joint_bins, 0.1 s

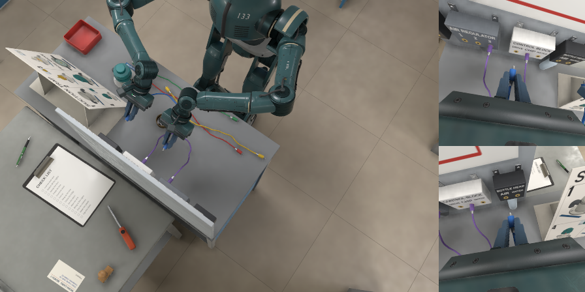R joints 94 23 -86 85 -122 81 62, 625 -82 1094, 62 -4 -78, 1 -100 6, 12. L joints 106 27 -102 88 -109 67 66, 625 98 1096, 61 -3 -79, -3 -100 2, 13. Torso joints 426. Base. Camera 871 481 2431, -25 -16 -95, -59 81 2

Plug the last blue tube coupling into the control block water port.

128 128 128 128 128 128 128 0 128 128 128 128 128 128 128 0 128 129 122 128
